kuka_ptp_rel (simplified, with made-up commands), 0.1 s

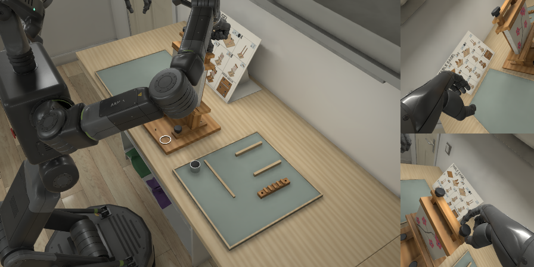R joints 118 33 -92 76 105 -70 17, 555 -105 1236, -7 9 -99, 86 52 -1, 6, tips 1 32 124, 29 63 126, 6 45 69, -10 42 62, -22 40 55. L joints 116 66 -91 90 103 -75 -4, 497 344 1191, 0 0 -100, -87 50 0, 37, tips 15 -21 124, 21 -73 125, 4 -73 125, -12 -73 122, -27 -75 109. Torso joints 327. Base. Camera -40 -1010 1887, 37 61 -70, 85 -53 0

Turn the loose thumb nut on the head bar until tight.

R: GRIP(0.0)
R: SET_thumb({thumb_x 2.4, thumb_y -0.4, thumb_z -0.3})
R: SET_index({index_x -1.8, index_y 0.6, index_z 0.1})
L: GRIP(37.1)
